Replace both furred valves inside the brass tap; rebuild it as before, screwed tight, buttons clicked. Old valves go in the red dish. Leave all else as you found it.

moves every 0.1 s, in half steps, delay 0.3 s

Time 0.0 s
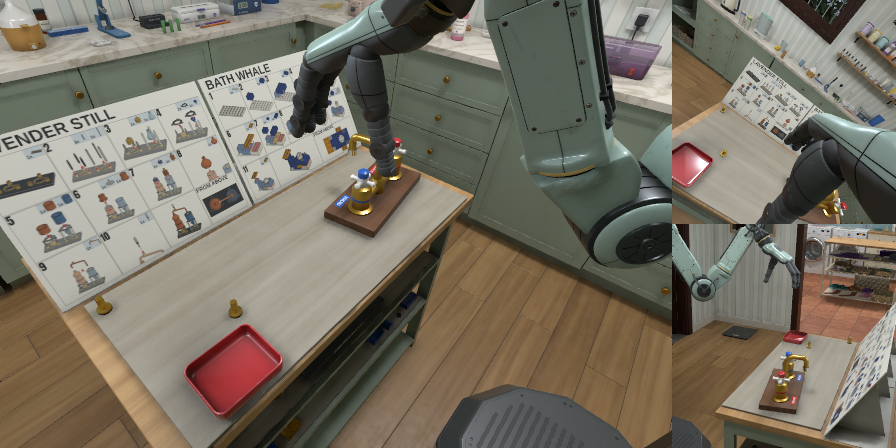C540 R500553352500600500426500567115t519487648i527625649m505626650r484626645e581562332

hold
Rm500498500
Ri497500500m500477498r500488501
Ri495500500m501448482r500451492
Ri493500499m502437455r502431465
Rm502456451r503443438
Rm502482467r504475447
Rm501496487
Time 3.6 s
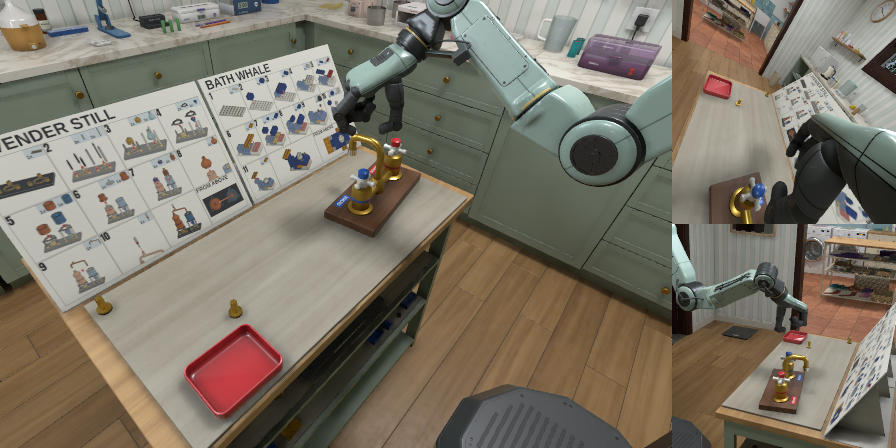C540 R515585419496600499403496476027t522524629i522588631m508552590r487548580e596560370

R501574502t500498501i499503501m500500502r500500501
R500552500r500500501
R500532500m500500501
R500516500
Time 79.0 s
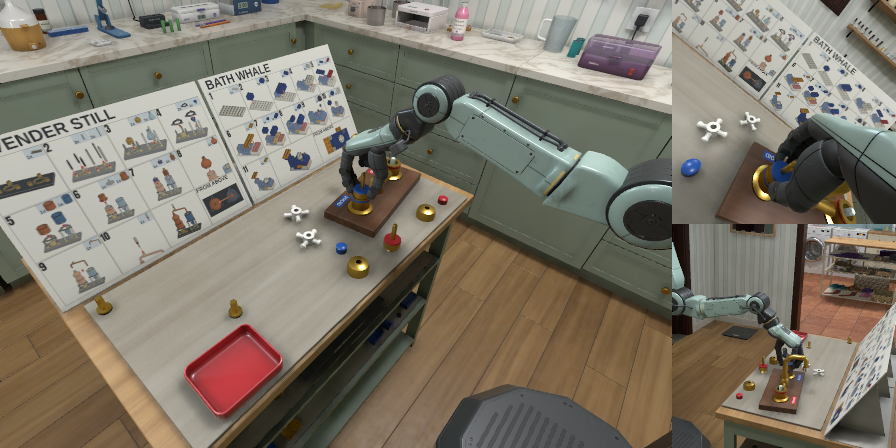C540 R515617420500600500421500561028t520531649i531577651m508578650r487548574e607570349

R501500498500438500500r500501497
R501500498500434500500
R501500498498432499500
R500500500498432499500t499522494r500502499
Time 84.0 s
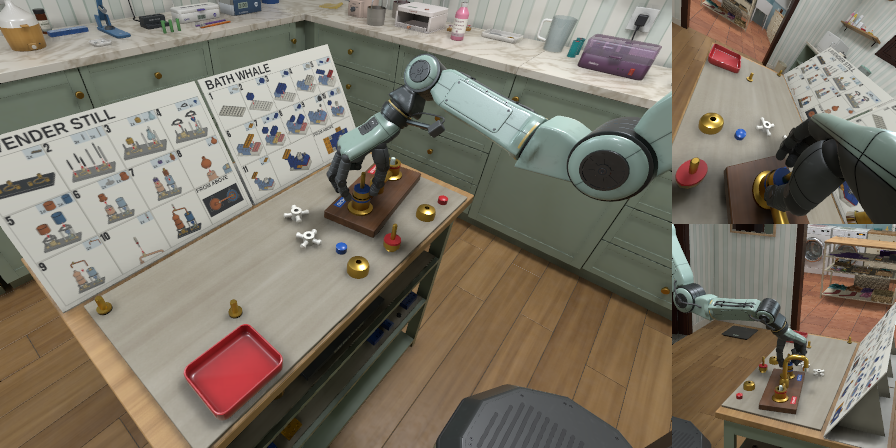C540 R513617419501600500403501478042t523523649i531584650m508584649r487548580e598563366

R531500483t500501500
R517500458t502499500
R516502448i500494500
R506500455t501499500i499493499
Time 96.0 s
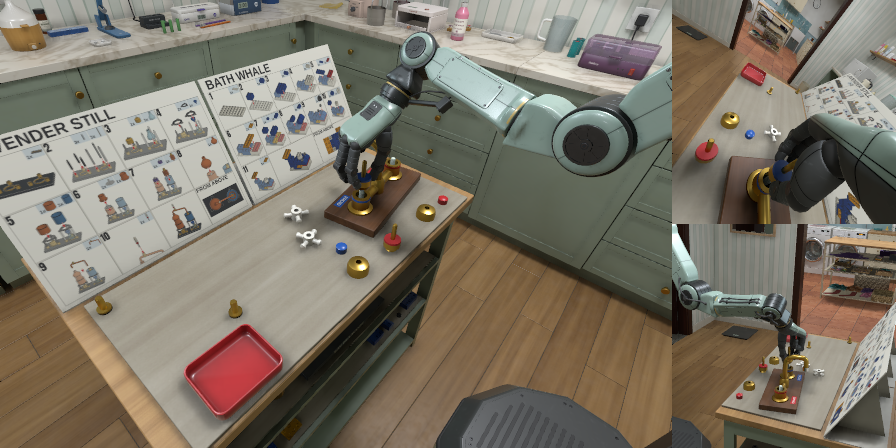C540 R515610420500600500413500451028t519532648i531578649m508579649r487552568e594558373

R491472505500510500500
R475474515500518500500
R458484527500530500500
R442502537500546500500
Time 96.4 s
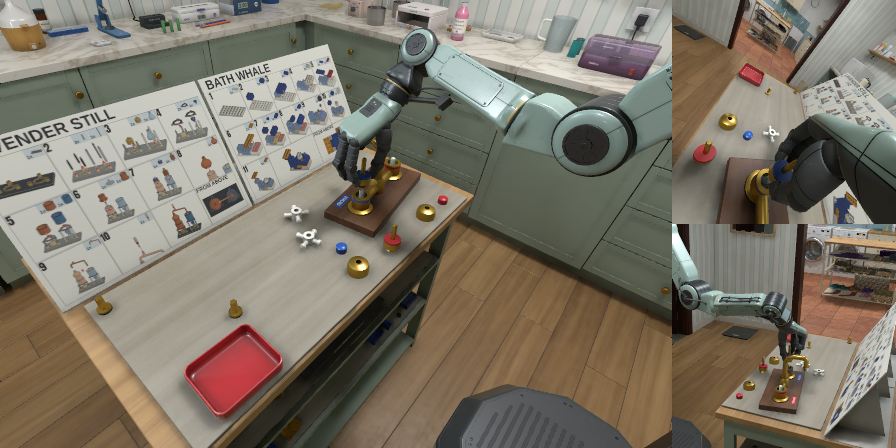C540 R515607420500600500411500453028t519532648i531578649m508579649r487552568e594558373

R431518542500558500500
R429526543500564500500
R432534540502566501500
R438546536502566501500
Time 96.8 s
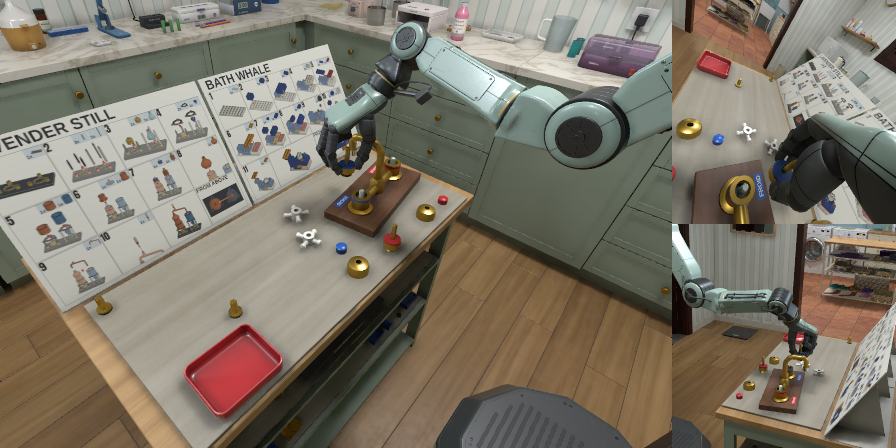C540 R505606427501600500402500480028t519532649i531578649m508579649r487552568e591556374

R445558532502562501500
R461566524504552501500
R479568512504540501500
R491554505503522503500
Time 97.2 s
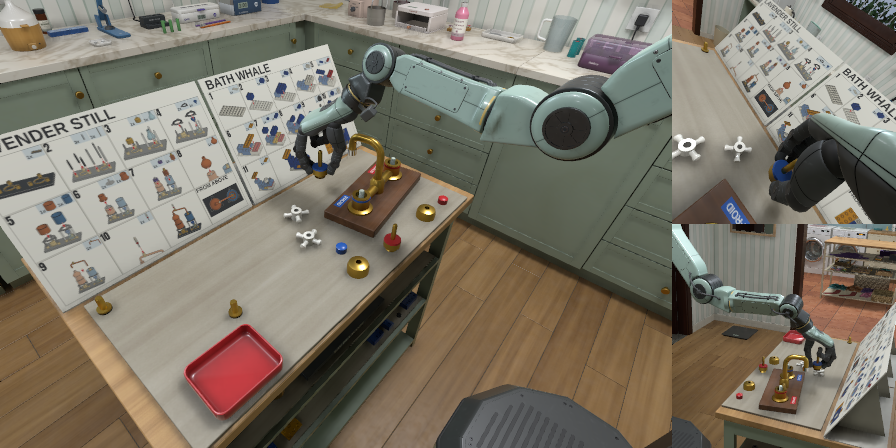C540 R490615436501600498404501529028t519532649i531578649m508579649r487552568e584552374

R498538501502508501500
R502520499
R502506499
hold
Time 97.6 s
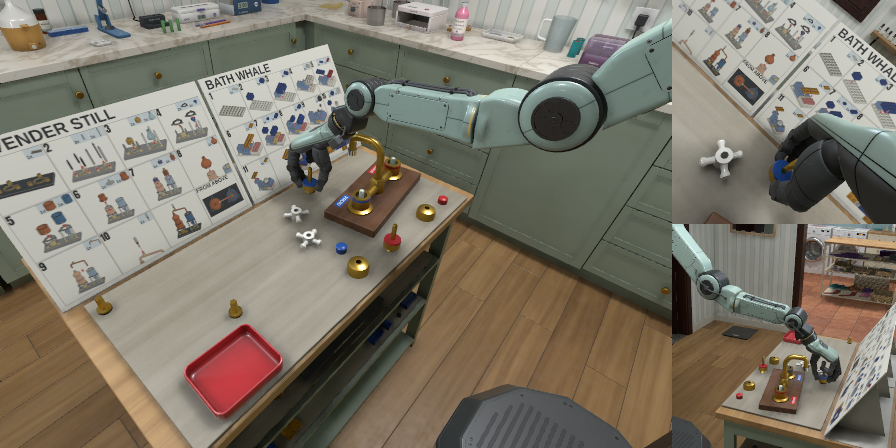C540 R486627438500600499414501551028t519532649i531578649m508579649r487552568e578549374

hold
R500504500t502515496i498492498m499493498
R500508500t501506499i499497499m500497499
Rt500499500i501500500m501500500
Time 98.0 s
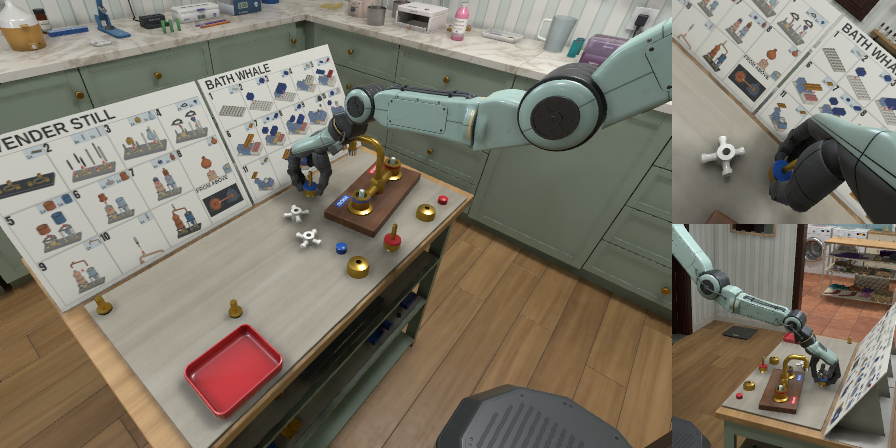C540 R486629438500600500414500551028t519532649i531578649m508579649r487552568e577548374

Ri501500500m500501500
Ri500501500m500501500
Rt500500499m500501500
Rt500498500i500503500m500503500
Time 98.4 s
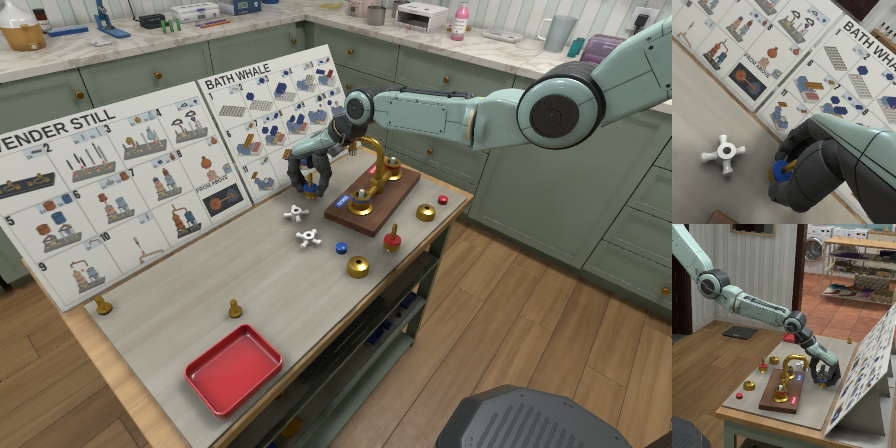C540 R486630438500600500414500551031t520530649i532579650m509579650r487552568e577548374

Rt500494500i500507500m500507500r500499503
R500490500t500491500i499510500m500510500r500497507
R500474500t500493500r500497508
R500452500t500497500r500499506
R500438500r500499505
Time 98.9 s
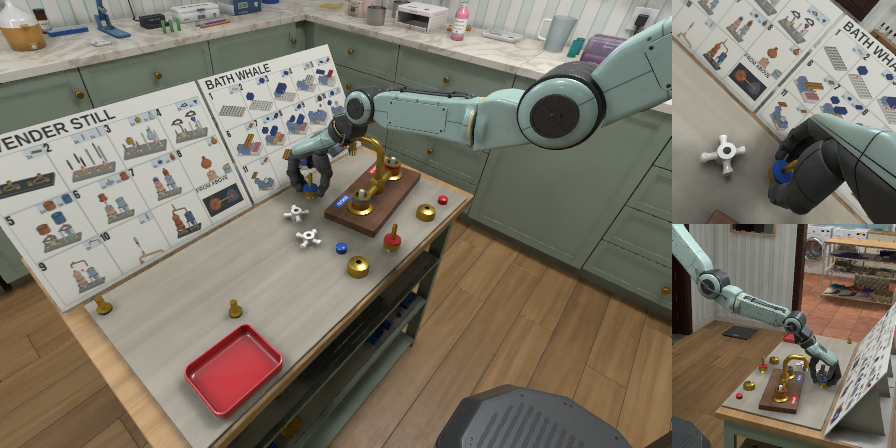C540 R486630438500600500414500551037t519527649i532583650m509584650r487552569e577548374

R501440498500500500500
R500450500
R500474500
R500492500
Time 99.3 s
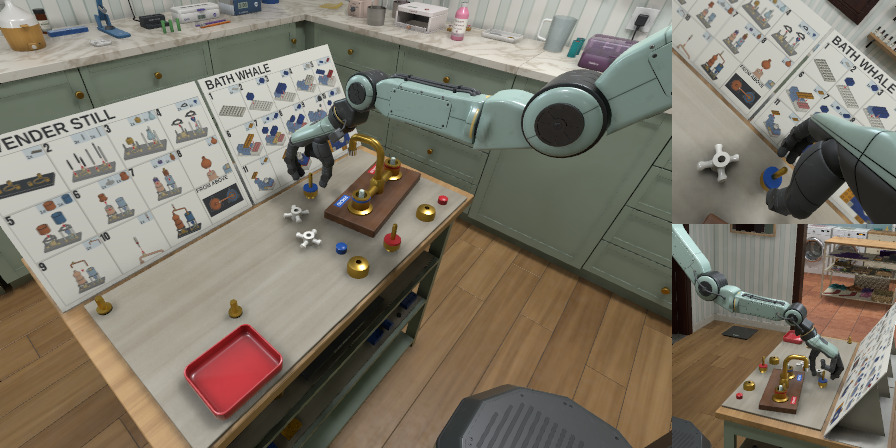C540 R486621438500600500414500551051t519521648i531591650m509591650r487549578e579550372

hold
hold
Rt500499501i500502501m499499500
Rt500492501i498510502m499489496
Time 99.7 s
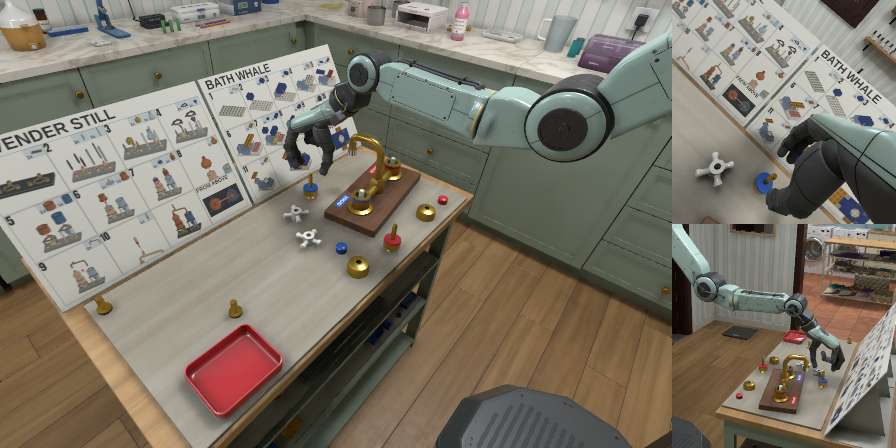C540 R486614438500600500414500551051t519521648i531591650m509591650r487548579e580551371

Rt500480502i494522502m498471476
Rt500472499i492525499m499464452
Rt500476497i493521496m501477455
Ri494512496m501495473
Ri497506498m501498490
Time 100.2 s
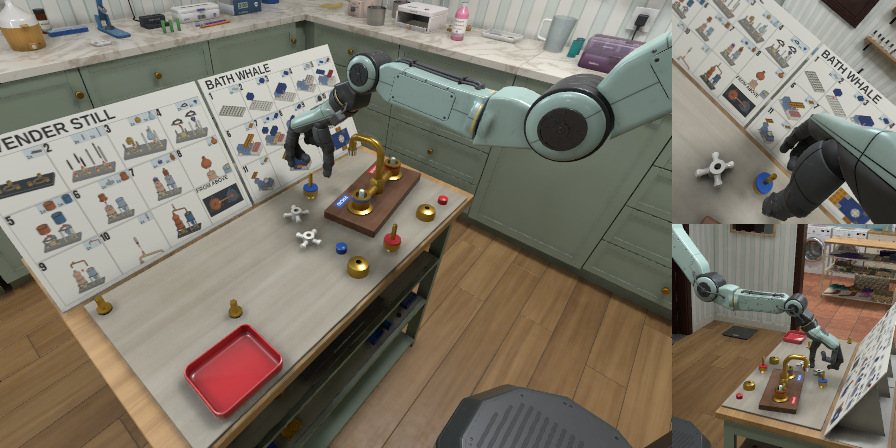C540 R486614438500600500414500551063t519506651i527609652m506567632r487548579e580551372

Rm500499493
hold
hold
hold
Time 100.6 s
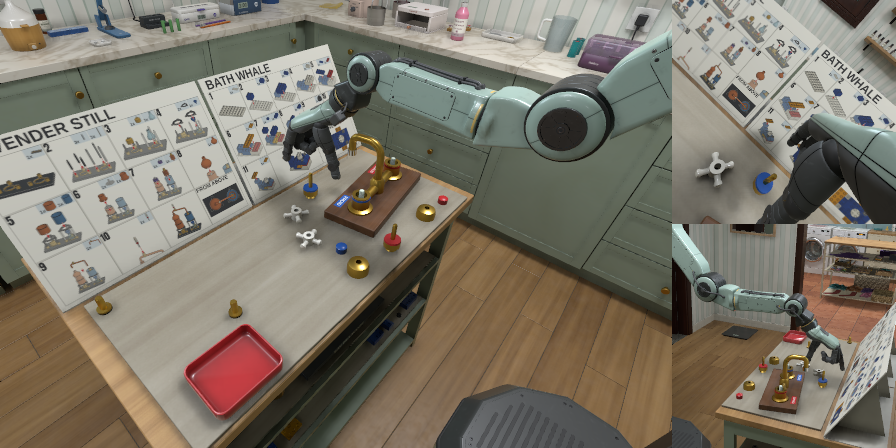C540 R486614438500600500414500551083t519488647i520626648m508552594r487548579e580551372

hold
R512482492500496500500t501506501i500494502
R531468483501490502500t501510501i500490502
R555472468501482504500t500511501i500488501
R575482456501474502500t500510500i500489500
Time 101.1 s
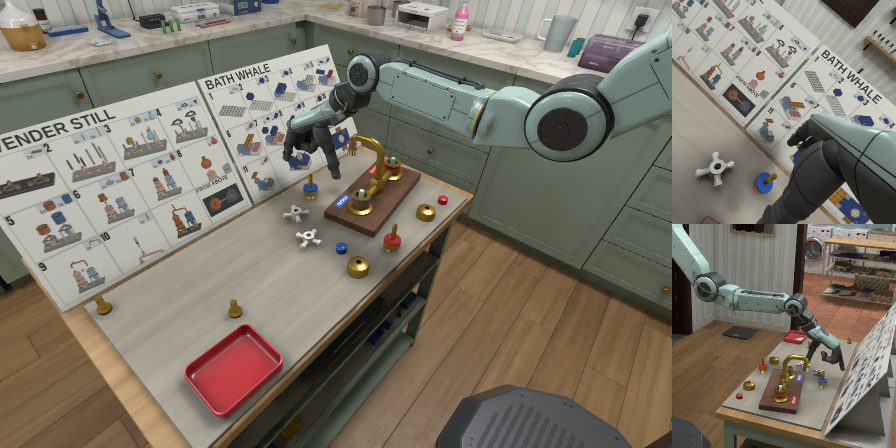C540 R486614438500600500414500551082t519488647i520625648m508552590r487548579e580551372

R586492451501470502500t500510500i500491500
R591498447501468502500t500510500i500490500
R580506452499474502500t500510497i500490494
R557510467498484501500t500511490i500490488
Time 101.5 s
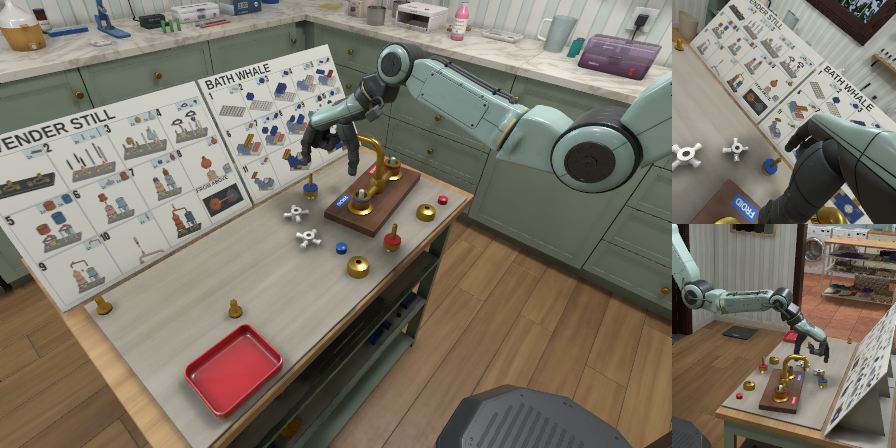C540 R499608430498600502407497537060t520502649i520610650m508552590r487548579e591560366

R532508481498490499500t501511483i501491484
R512504492t502508484i502492487
Ri501496492
Rt501505496i501496497
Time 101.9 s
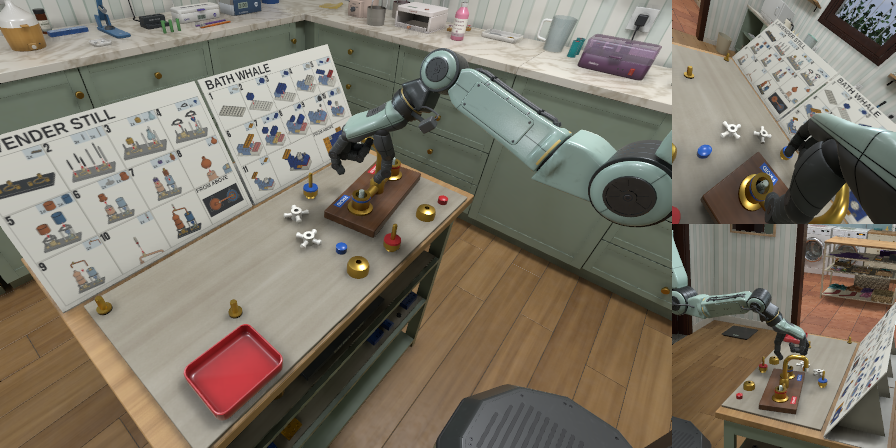C540 R514609422496600502402496522038t520517642i520595641m508552590r487548579e604567357

Rt500502499i500499499
Rt499499501
Rt500501500i500499500
Rt500500501i500498500m500500499
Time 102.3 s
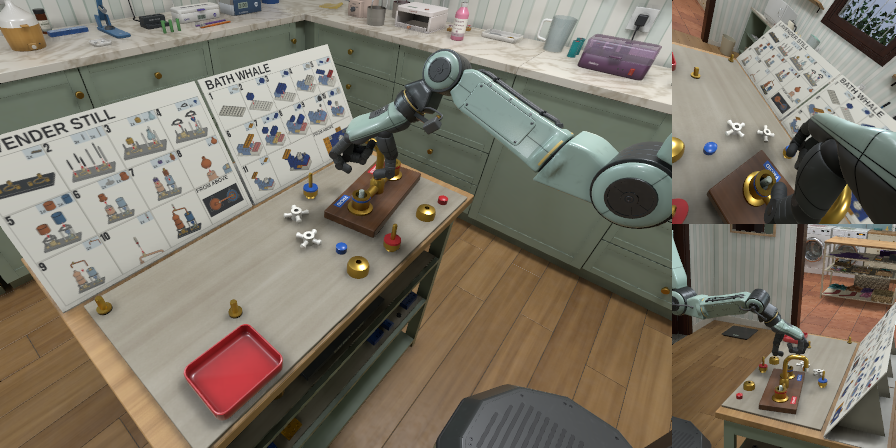C540 R515609421496600501402496520027t522524629i522588630m508552590r487548579e605568357

Rt501506498i501493499m500500497r500501498
R500510500t500503499i500498500m501500500r500500501
R500528500t500505500i500497501m500500501r500500501
R502542499i500496501
R502546499t500503500
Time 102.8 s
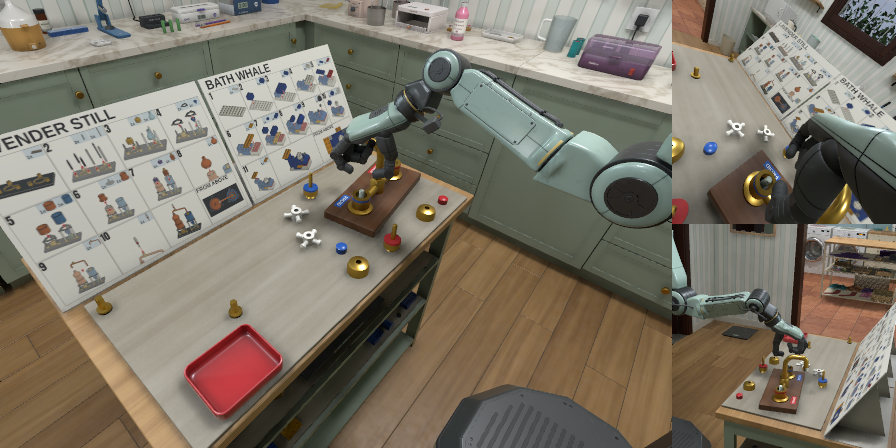C540 R515610421496600501402496521021t522527629i523583630m508552588r487549578e605568357

R500542500t500503500i501495500
R500530500t500503500i501495500
R500518500t500503500i501495500
R500508500t500503500i500495500
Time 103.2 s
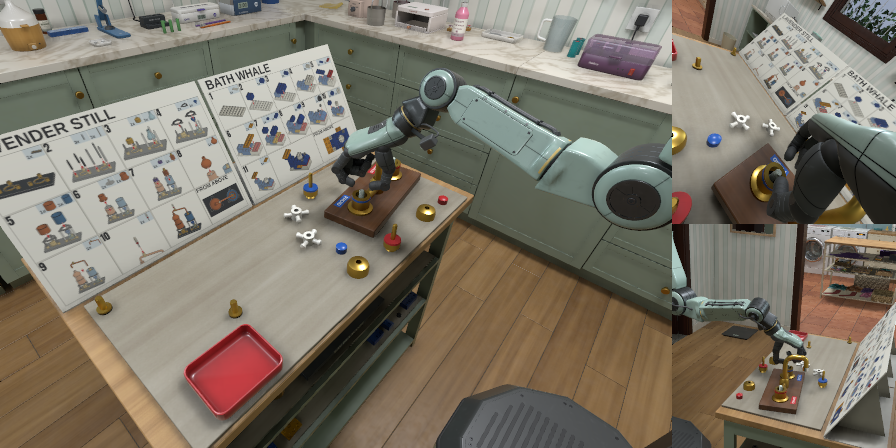C540 R515619421497600501402497520016t522531629i523579631m508552589r487548580e605568356

Rt500503500i500495500
Rt500503500i500495500
Rt500503500i501495500
Rt500503500i501495500
